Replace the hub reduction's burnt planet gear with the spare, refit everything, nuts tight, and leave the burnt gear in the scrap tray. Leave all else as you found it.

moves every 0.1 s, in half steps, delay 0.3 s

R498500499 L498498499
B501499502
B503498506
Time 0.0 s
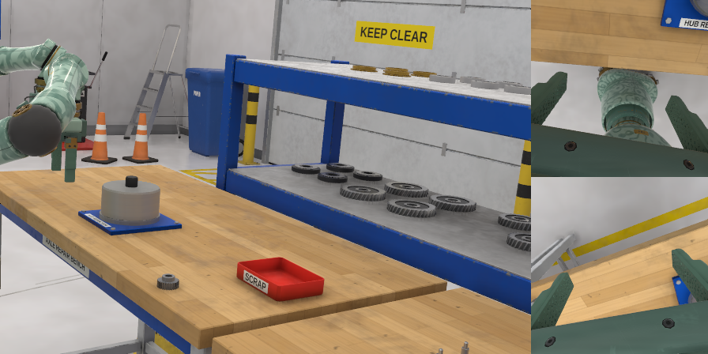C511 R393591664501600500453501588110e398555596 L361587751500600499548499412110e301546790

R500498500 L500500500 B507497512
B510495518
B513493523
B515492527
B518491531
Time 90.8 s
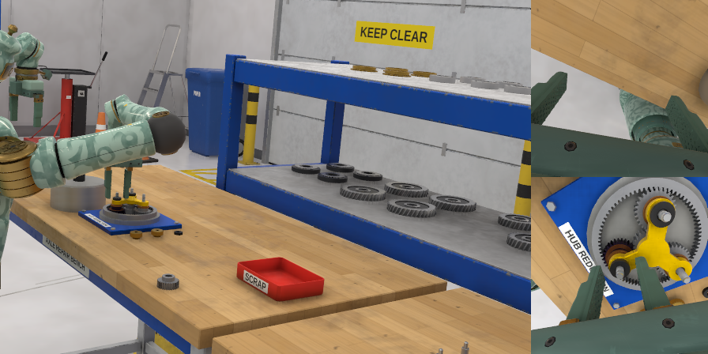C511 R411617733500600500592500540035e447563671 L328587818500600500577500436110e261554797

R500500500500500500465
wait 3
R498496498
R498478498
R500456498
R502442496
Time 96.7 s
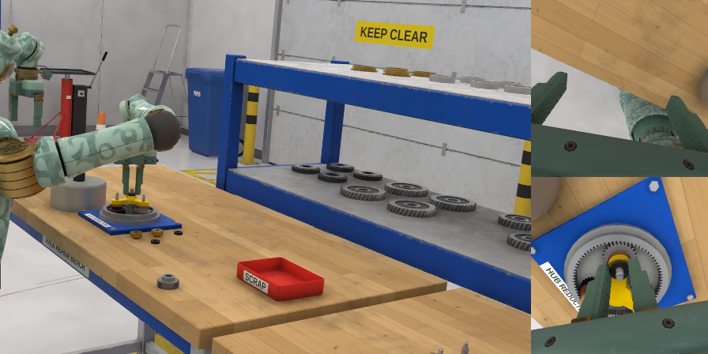C511 R418617749500600500592500540020e443563681 L328587818500600500577500436110e261555797

R498474500
R500452498
R506436497
R519438496
R549466491
R580500487
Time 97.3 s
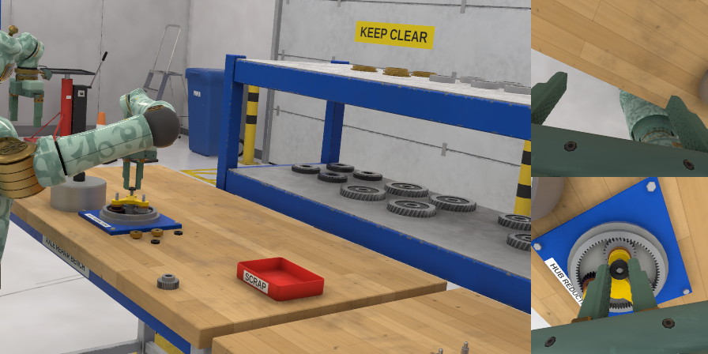C511 R419608749500600500592500540020e442558681 L328587818500600500577500436110e261555797

R596526486
R596542486
R592554486
R586560485
R576564486
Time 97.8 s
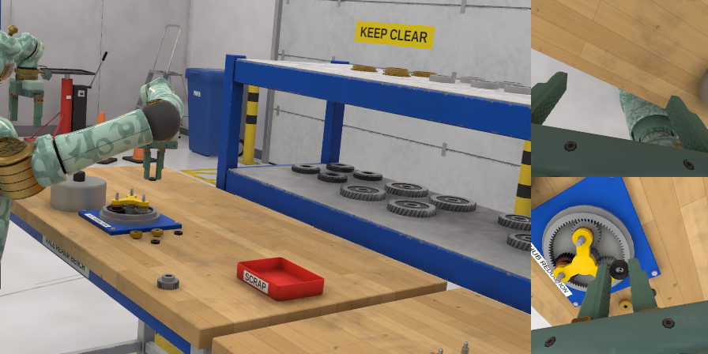C511 R437608746499600500592501540020e445559674 L328587818500600500577500436110e261555797

R564566489
R545562493
R527552495
R512538497
R504526498
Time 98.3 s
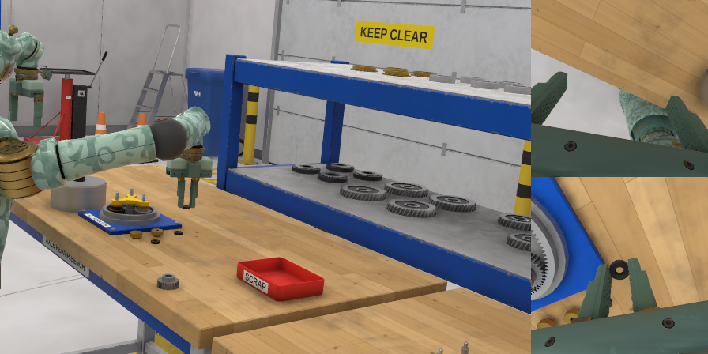C511 R458625743499600500592501540020e449569672 L328587818500600500577500436110e261555797

R500512500
R498504500
hold
hold
R498502498500500500515
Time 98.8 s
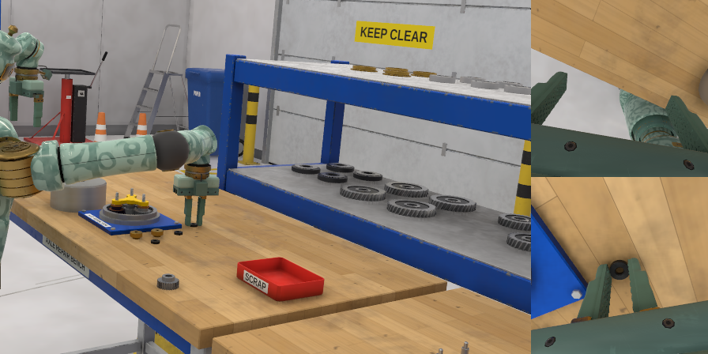C511 R460633743500600500592500540020e449572672 L328587818500600500577500436110e261555797

hold
hold
hold
R500484500
R500462500
R486438498500496500500
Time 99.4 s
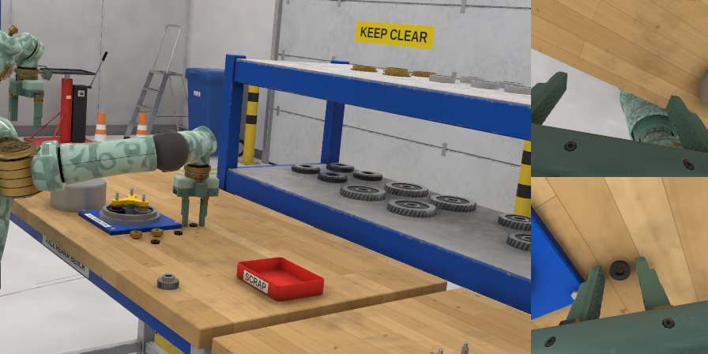C511 R460633742500600500592500540035e449573672 L328587818500600500577500436110e261555797

R462418496500492500500
R439418491500490500500
R421430487500490500500
R407442486500490502540
R401452485500490502540
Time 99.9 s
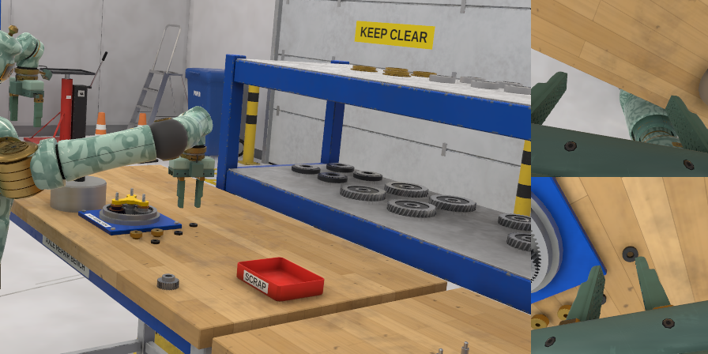C511 R453617742500600500590500545035e448563670 L328587818500600500577500436110e261555797

R397464485498490502527
R395476487498488502500
R405498488500488502500
R427526490500490500500
R457548491500492502500
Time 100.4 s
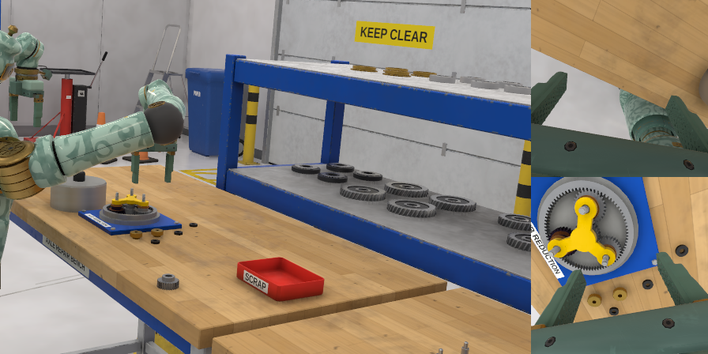C511 R424605738500600500584500554080e445556669 L328587818500600500577500436110e261555797

R482558496500494502500
R496552500
R498538500
R498522498
hold
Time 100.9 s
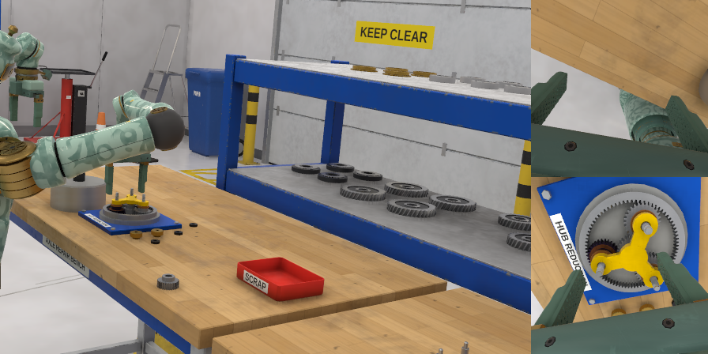C511 R416617736500600500581500559080e447562672 L328587818500600500577500436110e261555797

hold
hold
R500500500500500500460
R500500500500500500460
R498500500500500500490
R498500500500500500490
